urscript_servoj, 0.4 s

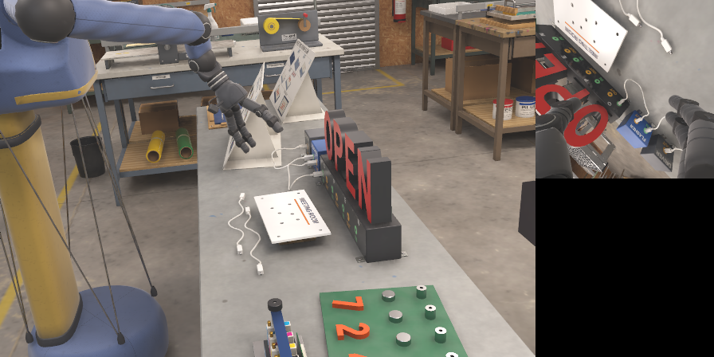R joints 94 76 -108 123 -63 -39 4, 700 -526 173, 53 -22 -82, -45 75 -49, 144, tips 0 -84 176, 15 82 178, -15 82 178. Torso joints 851. Base. Camera 570 -2105 673, 8 93 -37, 99 -12 -8
servoj([1.6418, 1.3240, -1.8811, 2.1514, -1.0910, -0.6821, 0.0651])
rq_move(15)
set_thumb([0.000, -0.084, 0.176])
set_index([0.015, 0.082, 0.178])
set_middle([-0.015, 0.082, 0.178])
set_torso([0.851])
set_base([0.000, 0.000, 0.0000])

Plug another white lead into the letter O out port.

servoj([1.6398, 1.3270, -1.8817, 2.1468, -1.0829, -0.6788, 0.0558])
rq_move(14)
set_index([0.015, 0.083, 0.178])
set_base([0.006, -0.021, 0.0005])
